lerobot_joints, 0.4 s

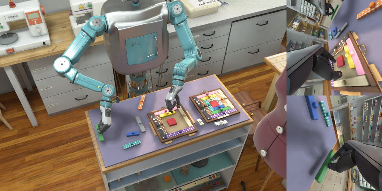R joints 59 57 -82 107 14 -80 52, 493 -381 60, 0 -58 -82, 100 0 0, 3, tips 15 33 125, 16 57 126, 7 45 63. L joints 35 16 -39 102 28 -71 -28, 512 54 80, 36 15 -92, -41 91 -1, 22, tips 14 -21 124, 15 -73 126, 6 -43 74. Torso joints 370. Base. Camera 1480 -440 1293, -67 21 -71, 34 94 -3
{"right_j1.pos": 59.0, "right_j2.pos": 56.5, "right_j3.pos": -81.9, "right_j4.pos": 107.1, "right_j5.pos": 14.5, "right_j6.pos": -80.1, "right_j7.pos": 51.6, "right_grip.pos": 3, "right_thumb_x.pos": 15.0, "right_thumb_y.pos": 32.9, "right_thumb_z.pos": 124.7, "right_index_x.pos": 15.8, "right_index_y.pos": 57.1, "right_index_z.pos": 126.2, "right_middle_x.pos": 6.7, "right_middle_y.pos": 44.9, "right_middle_z.pos": 62.8, "left_j1.pos": 34.7, "left_j2.pos": 15.6, "left_j3.pos": -39.5, "left_j4.pos": 101.7, "left_j5.pos": 28.1, "left_j6.pos": -70.9, "left_j7.pos": -28.3, "left_grip.pos": 23, "left_thumb_x.pos": 14.5, "left_thumb_y.pos": -21.1, "left_thumb_z.pos": 124.5, "left_index_x.pos": 15.0, "left_index_y.pos": -73.2, "left_index_z.pos": 125.7, "left_middle_x.pos": 6.0, "left_middle_y.pos": -43.1, "left_middle_z.pos": 74.0, "t1.pos": 370.0, "forward.pos": 0.0, "left.pos": 0.0, "turn_left.pos": 0.0}

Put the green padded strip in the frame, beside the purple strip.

{"right_j1.pos": 61.7, "right_j2.pos": 55.0, "right_j3.pos": -80.9, "right_j4.pos": 111.5, "right_j5.pos": 16.0, "right_j6.pos": -80.3, "right_j7.pos": 45.2, "right_grip.pos": 0, "right_thumb_x.pos": 16.1, "right_thumb_y.pos": 41.5, "right_thumb_z.pos": 122.7, "right_index_x.pos": 16.8, "right_index_y.pos": 50.1, "right_index_z.pos": 124.3, "right_middle_x.pos": 6.8, "right_middle_y.pos": 44.9, "right_middle_z.pos": 64.9, "left_j1.pos": 34.9, "left_j2.pos": 12.5, "left_j3.pos": -34.8, "left_j4.pos": 98.4, "left_j5.pos": 21.6, "left_j6.pos": -75.5, "left_j7.pos": -15.6, "left_grip.pos": 23, "left_thumb_x.pos": 14.6, "left_thumb_y.pos": -21.0, "left_thumb_z.pos": 124.5, "left_index_x.pos": 14.9, "left_index_y.pos": -73.2, "left_index_z.pos": 125.6, "left_middle_x.pos": 5.8, "left_middle_y.pos": -43.6, "left_middle_z.pos": 73.8, "t1.pos": 370.0, "forward.pos": -0.1, "left.pos": 0.3, "turn_left.pos": 0.0}
